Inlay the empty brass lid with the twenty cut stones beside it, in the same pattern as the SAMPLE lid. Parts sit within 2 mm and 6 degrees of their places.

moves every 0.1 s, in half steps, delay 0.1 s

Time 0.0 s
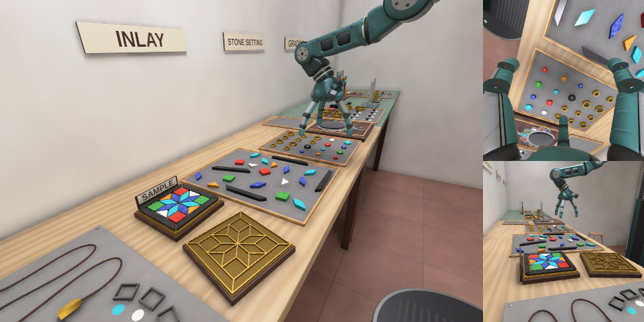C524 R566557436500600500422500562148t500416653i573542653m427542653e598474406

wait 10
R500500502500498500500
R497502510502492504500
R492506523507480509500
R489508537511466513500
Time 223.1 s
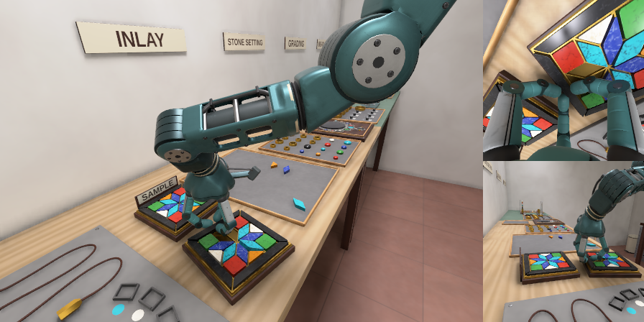C524 R482582349500600501465501407014t500487634i518510636m490506637e538502326

R502498500
R502500498
R502500498
hold
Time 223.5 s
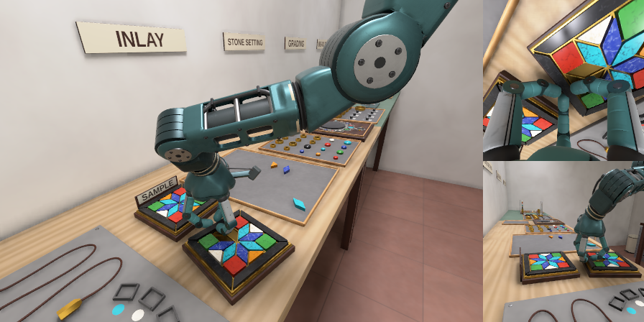C524 R482582349500600501465501407014t500487634i518510636m490506637e538502326

hold
Rt500499500i494496496m505497495
Rt500495501i497498498m499501497
Rt500491503i501501500m492505499
Rt500490502i503502500m489506499
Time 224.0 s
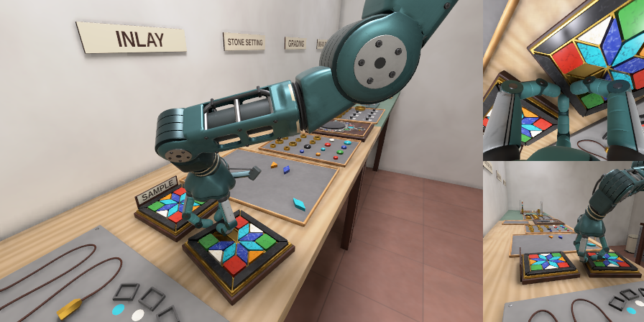C524 R482582349500600501464501407016t500484634i518510636m489506636e538502326

R500500500m490506500
Rm494503500
hold
hold
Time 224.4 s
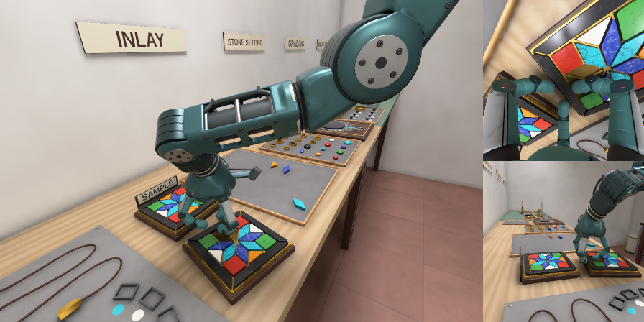C524 R482582349500600501465501406032t500476636i521512636m479512636e538502326

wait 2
R500494500t500498500i502501500m498501500
R500486500
R505476506500498500500
R511468515500496500500
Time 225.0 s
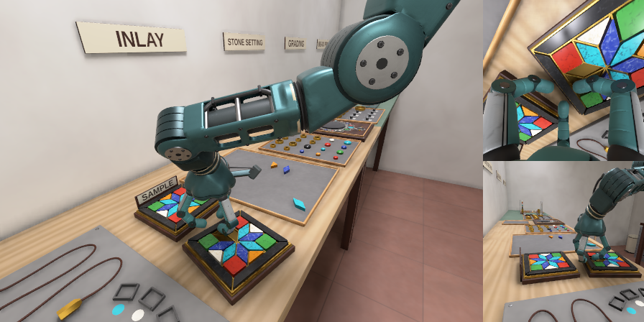C524 R482581349500600501465501406035t500474636i522513636m478513636e539503326

R527470536500492500500
R544474560500490500500
R564486586500486498500
R576494603500482498500
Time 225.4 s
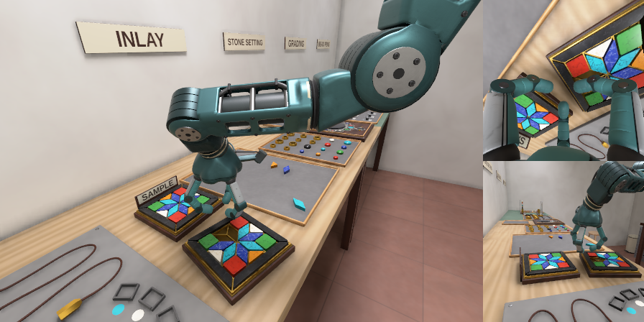C524 R487575356500600501469501405037t500474636i523513636m477513636e546506328

R585500615500480500500
R587500618500480500500
R587500618500480500500
R587500618500478500500
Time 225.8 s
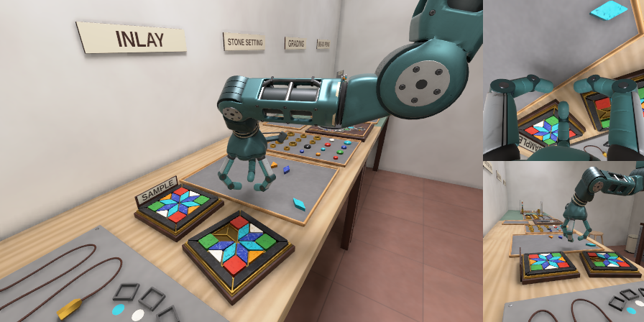C524 R504575378500600500482500402037t500474636i523513636m477513636e560510331

R587500618502478500500
R585502615502478500500
R576510605502478500500
R565518590502480500500
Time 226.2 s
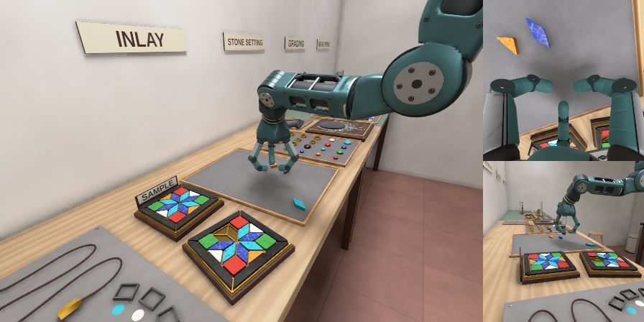C524 R522575402500600500498500400037t500474636i523513636m477513636e565510336

R544524564502484500500
R528528540500490500500
R512524519
R505516506
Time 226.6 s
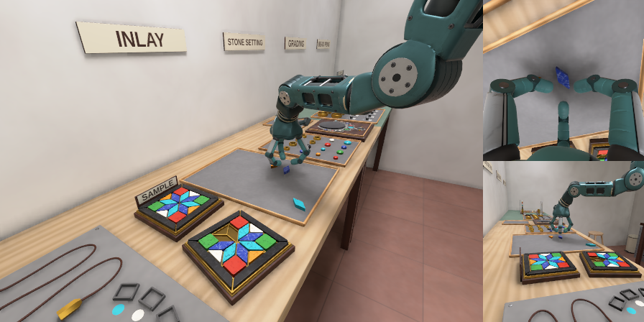C524 R532579417500600499509499400037t500474636i523513636m477513636e565509343

R500508500502500500500
hold
hold
hold
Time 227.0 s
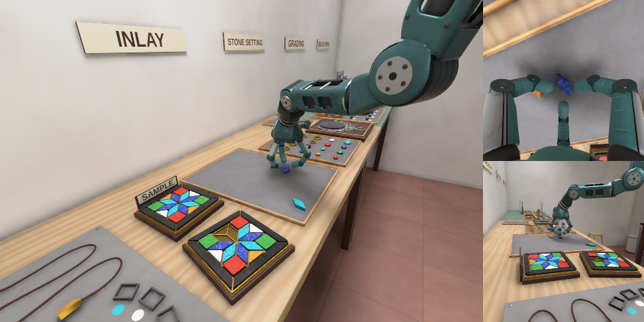C524 R533582417500600500510500400037t500474636i523513636m477513636e565508344

hold
R498510498t500506500i496498500m504498500
R498520498
R498520500i496498500
R500512502t500503500i496498500m504498500
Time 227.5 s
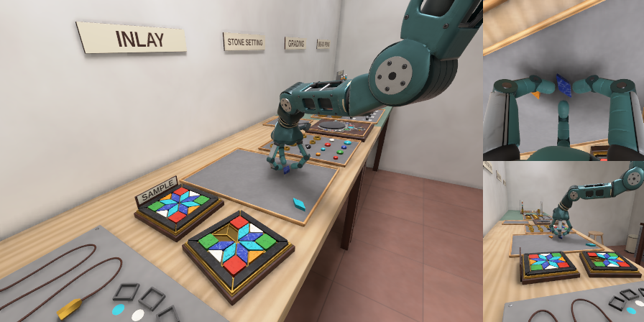C524 R532584417500600500509500400030t500478636i521512636m479512636e565508344

Rt500502500i496498500m504498500
Rt500502500i496498500
Rt500503500i496498500m504498500
Rt500503500i496498500m504498500
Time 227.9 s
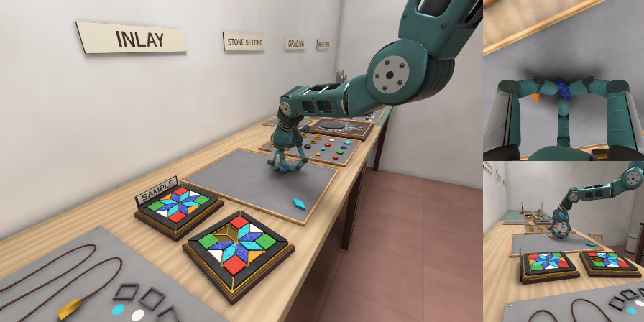C524 R532585418500600500510500400022t500481636i516509636m483510636e565508345

Rt500500499i498499499m502499499
R500502498t500502497i495497496m505497496
Rt500505496i491495493m508496494
hold
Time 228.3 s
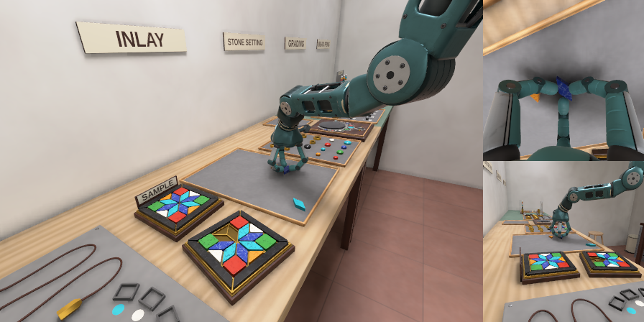C524 R532585417500600500509500400021t500481636i516509637m484509637e565508345

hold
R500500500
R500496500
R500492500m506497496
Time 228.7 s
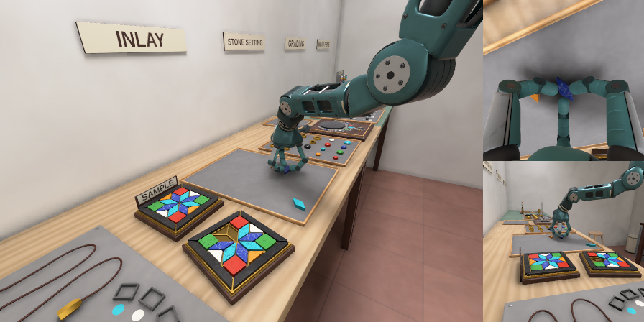C524 R532585417500600500510500400020t500482636i517510637m485509636e565508344

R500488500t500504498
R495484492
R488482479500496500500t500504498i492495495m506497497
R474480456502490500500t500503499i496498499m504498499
